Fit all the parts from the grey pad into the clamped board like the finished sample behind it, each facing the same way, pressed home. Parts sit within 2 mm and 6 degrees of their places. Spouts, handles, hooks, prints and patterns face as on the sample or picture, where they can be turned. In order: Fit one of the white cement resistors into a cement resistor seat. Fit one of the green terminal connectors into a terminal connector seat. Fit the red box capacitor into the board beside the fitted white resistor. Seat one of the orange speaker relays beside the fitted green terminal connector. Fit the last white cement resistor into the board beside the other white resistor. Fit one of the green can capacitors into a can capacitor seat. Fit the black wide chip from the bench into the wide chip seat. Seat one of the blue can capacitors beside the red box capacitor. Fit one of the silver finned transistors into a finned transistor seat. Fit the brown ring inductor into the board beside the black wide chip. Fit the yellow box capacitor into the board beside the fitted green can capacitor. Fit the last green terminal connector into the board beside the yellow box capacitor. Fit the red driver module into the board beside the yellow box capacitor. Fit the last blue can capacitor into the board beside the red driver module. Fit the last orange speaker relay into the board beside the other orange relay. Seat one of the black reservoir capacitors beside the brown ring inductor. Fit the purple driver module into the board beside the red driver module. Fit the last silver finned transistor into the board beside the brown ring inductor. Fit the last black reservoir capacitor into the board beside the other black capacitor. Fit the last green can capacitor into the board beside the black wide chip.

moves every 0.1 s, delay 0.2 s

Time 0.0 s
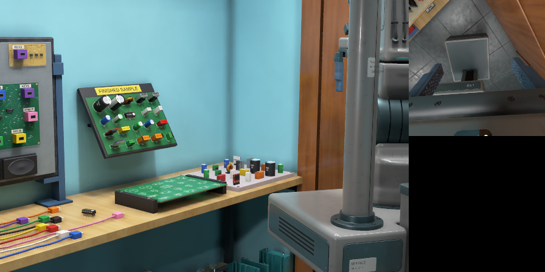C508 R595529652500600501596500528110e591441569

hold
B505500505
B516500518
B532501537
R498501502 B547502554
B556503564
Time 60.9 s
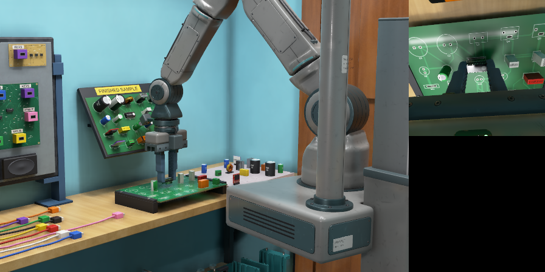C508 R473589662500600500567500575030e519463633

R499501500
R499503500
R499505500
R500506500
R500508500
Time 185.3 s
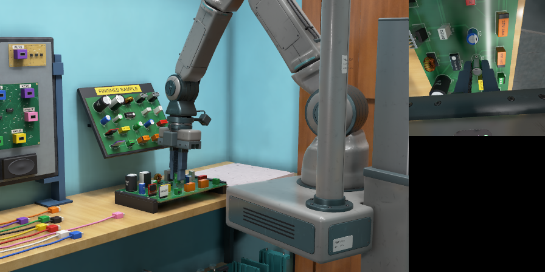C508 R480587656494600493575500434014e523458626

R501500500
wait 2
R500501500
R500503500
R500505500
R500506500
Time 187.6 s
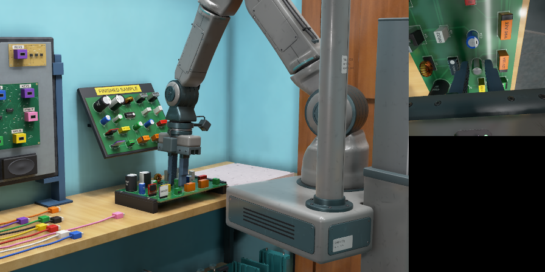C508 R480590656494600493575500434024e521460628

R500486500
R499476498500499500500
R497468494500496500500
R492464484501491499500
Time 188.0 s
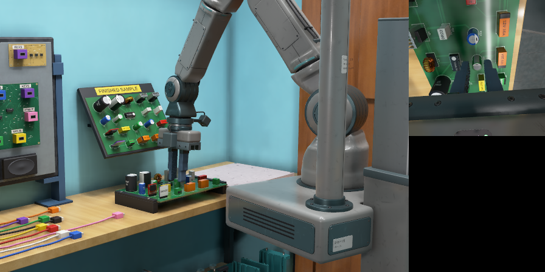C508 R479585656494600493575500434022e524457625

R488464475501486499538
R484470465502483499500
R481478460502482499500
R479488456502482499500
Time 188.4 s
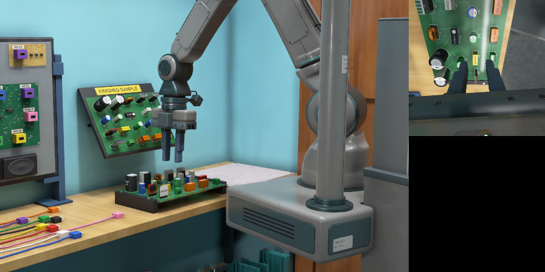C508 R475571646496600494585500448058e530451616

R478496456501482499500
R479500457501482499500
R479501457502482499500
R479501456502483500500
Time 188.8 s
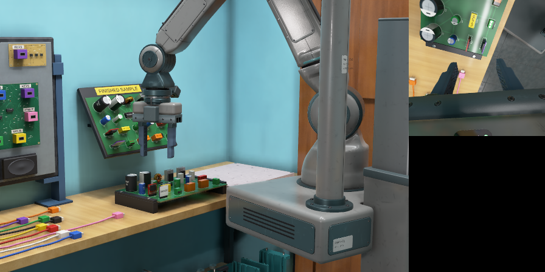C508 R466568628499600496596500472060e529451609

R480500458501483500500
R483499465501483500500e491504493
R488500473501485500500e493503495
R492501483501490500500e495502497
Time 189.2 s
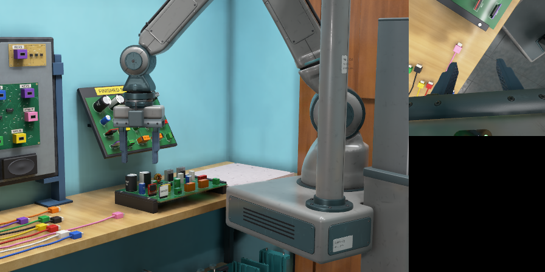C508 R459568613500600499600500493060e525452605

R496500492501495500500
hold
hold
hold
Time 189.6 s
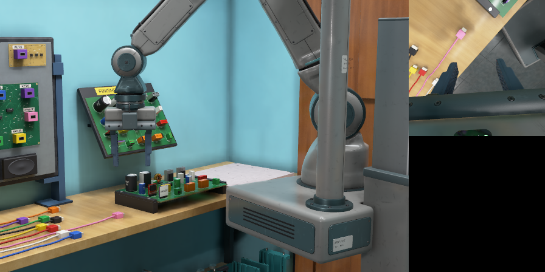C508 R456568607500600500600500506060e523453604

hold
hold
hold
hold
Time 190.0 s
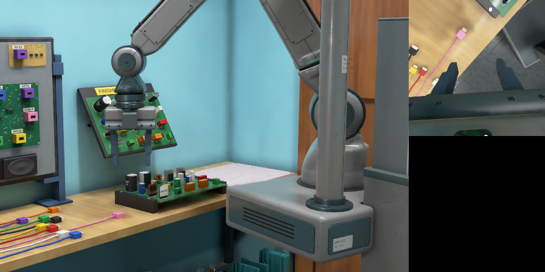C508 R456568607500600500600500505060e523453603

hold
hold
hold
hold
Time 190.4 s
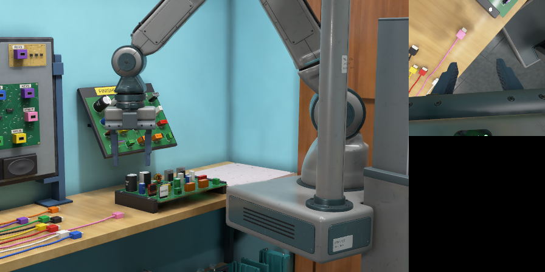C508 R456568607500600500600500505060e523453604

done
